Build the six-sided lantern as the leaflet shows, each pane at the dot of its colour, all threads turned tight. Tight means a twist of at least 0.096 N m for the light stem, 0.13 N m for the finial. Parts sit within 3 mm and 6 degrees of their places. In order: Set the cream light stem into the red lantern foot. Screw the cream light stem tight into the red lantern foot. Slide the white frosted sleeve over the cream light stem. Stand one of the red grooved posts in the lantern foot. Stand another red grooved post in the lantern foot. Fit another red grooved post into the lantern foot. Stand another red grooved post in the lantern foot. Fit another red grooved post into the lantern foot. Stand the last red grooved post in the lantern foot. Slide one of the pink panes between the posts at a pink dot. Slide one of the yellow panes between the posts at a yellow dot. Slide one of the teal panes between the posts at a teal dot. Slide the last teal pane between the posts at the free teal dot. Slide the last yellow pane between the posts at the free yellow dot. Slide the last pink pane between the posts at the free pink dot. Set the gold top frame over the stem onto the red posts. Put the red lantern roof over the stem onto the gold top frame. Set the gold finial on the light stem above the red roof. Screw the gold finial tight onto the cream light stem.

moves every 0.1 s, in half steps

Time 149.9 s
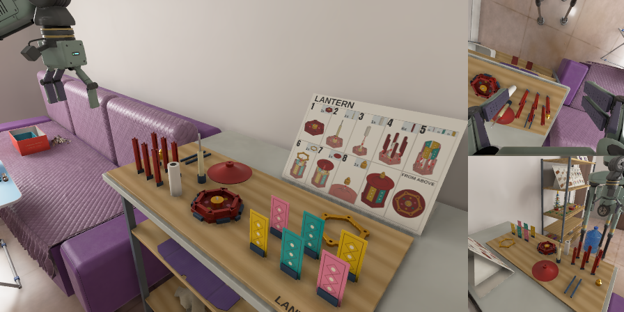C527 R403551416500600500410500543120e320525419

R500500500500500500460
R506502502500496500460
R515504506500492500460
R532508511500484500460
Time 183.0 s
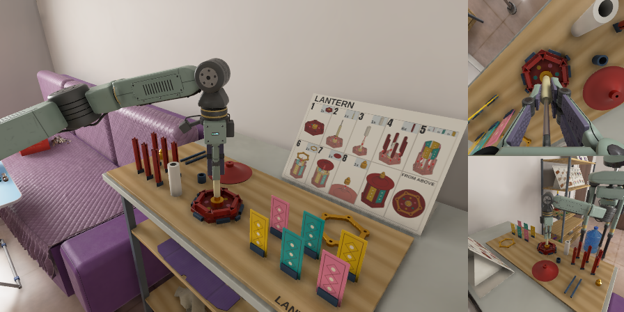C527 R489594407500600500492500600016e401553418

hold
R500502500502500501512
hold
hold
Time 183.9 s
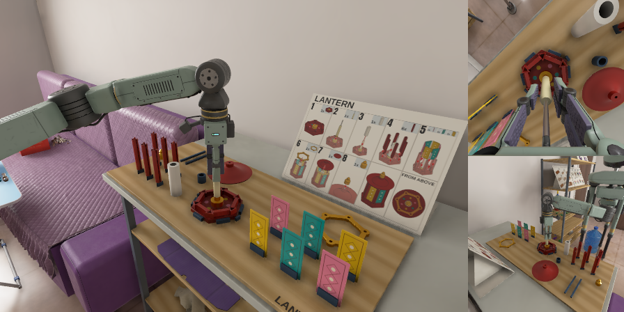C527 R489594407500600500486500599028e402553417

R500500500500398500500
R500500500500386500500
R500500500500384500500e500498500
R500500500501384498500
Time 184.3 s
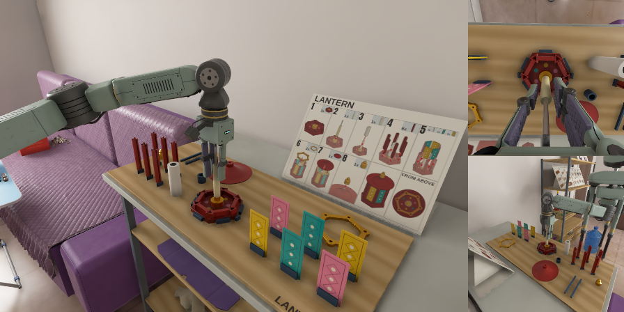C527 R489594407499600500422500562028e402552417

R500500500501384498500
R500500500500384500500
R500500500500382500500
R500500500500382500500
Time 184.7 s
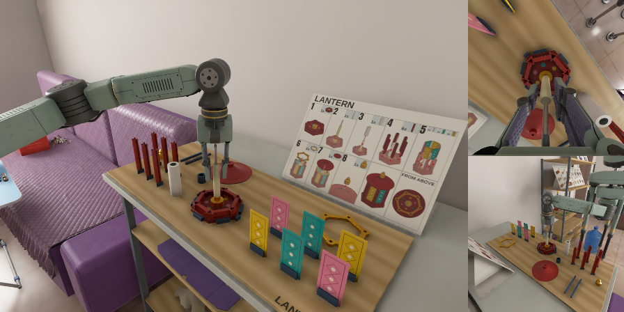C527 R489594407500600500400500495028e401550417

R500500500500382500500
R500500500500384500500
R500500500501384498500
R500500500501384498500
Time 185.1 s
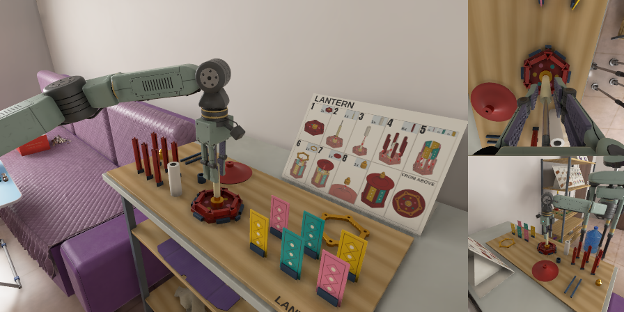C527 R489594407500600500443500418028e401548417

R500500500500382500500
R500500500500384500500
R500500500500382500500
R500500500500384500500e498494499
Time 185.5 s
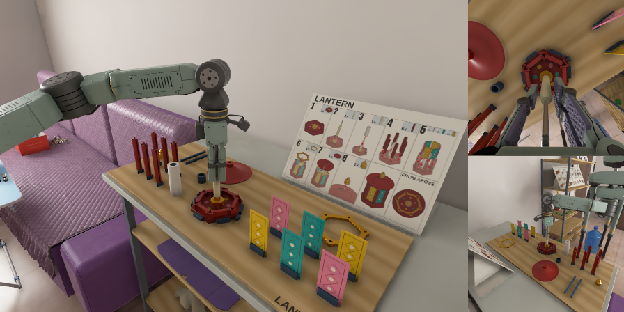C527 R489594407500600500523500403028e400545416

R500500500500384500500
R500500500500382500500
R500500500500384500500
R500498500501384498500
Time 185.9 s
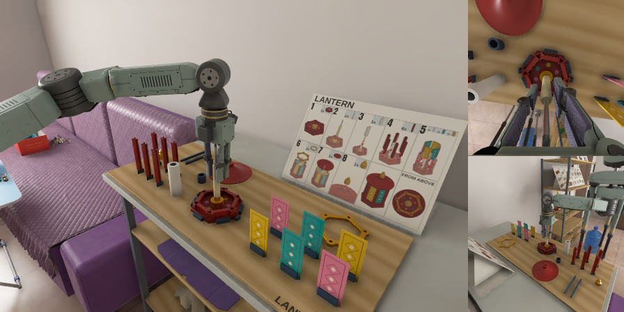C527 R489594407500600500587500451028e400543416

R500500500500386500500
R500500500500382500500
R500500500500384500500
R500500500500384500500
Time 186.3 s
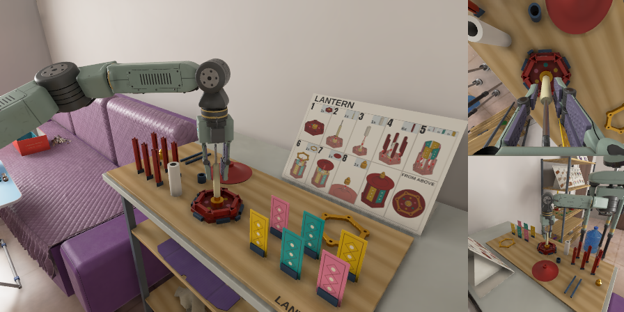C527 R489594407500600500598500521028e399540415

R500500500500386500500
R500500500500384500500
R500500500500406500500
R500498500500452500500
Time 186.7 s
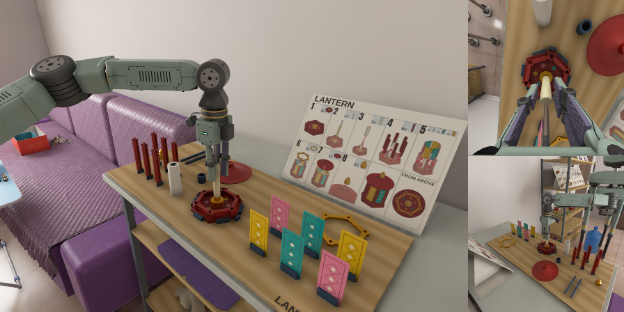C527 R489594407500600500547500588028e399537413

R500500500500486500500
hold
R500500500500500500472
hold
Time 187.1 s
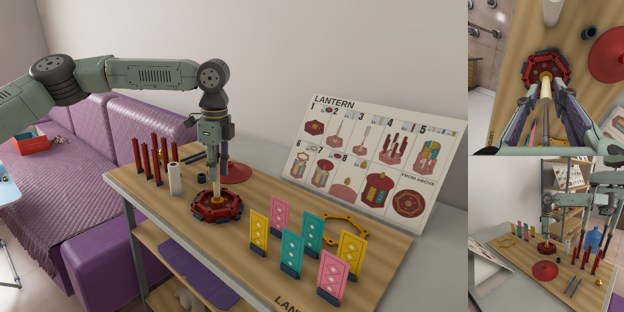C527 R489594407500600500541500591027e399536413

hold
hold
hold
hold
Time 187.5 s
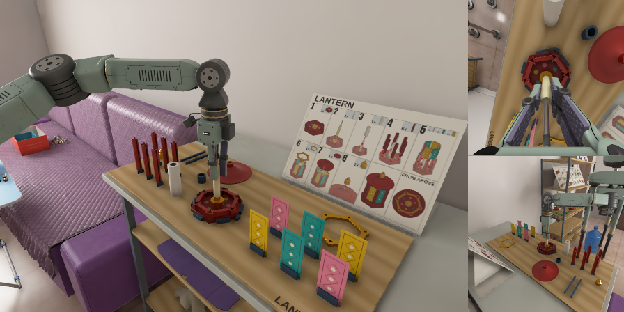C527 R489594407500600500542500591016e399536413

hold
hold
R500500500500546500500
R500500500500592500500
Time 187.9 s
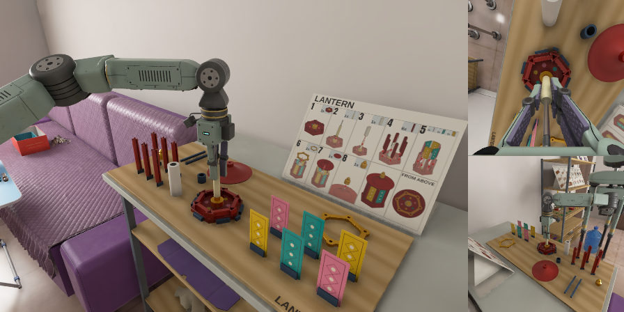C527 R489594407500600500551500586016e399537413

R500500500500614500500
R500500500500614500500
R500500500500616500500
R500500500500618500500
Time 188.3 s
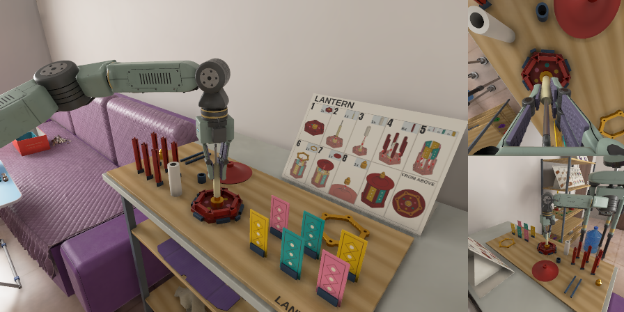C527 R489594407500600501598500522016e399540415

R500500500499616502500
R500500500499614502500
R500500500499614502500
R500500500500618500500
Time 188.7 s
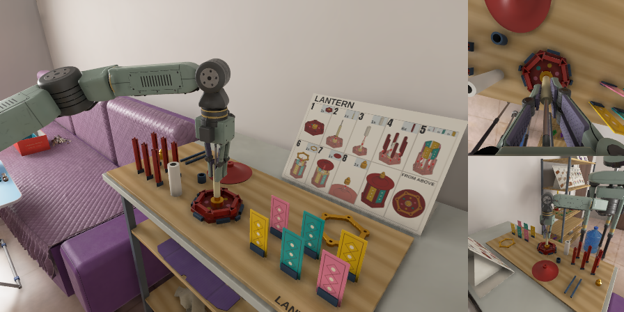C527 R489594407500600500588500452016e400543416

R500500500500616500500
R500500500500616500500
R500500500499616502500
R498500499500618500500
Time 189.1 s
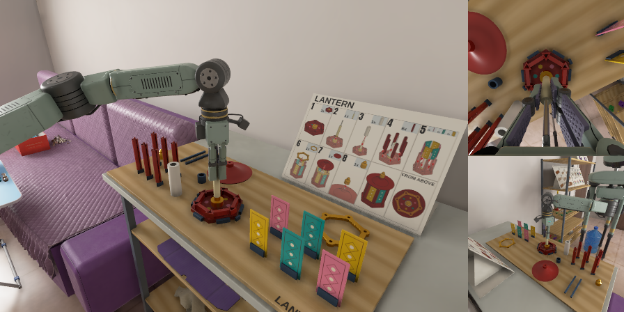C527 R489594407500600500513500401016e400546417

R498500499500614500500
R498500499499618502500
R500500500499616502500
R500500500499616502500
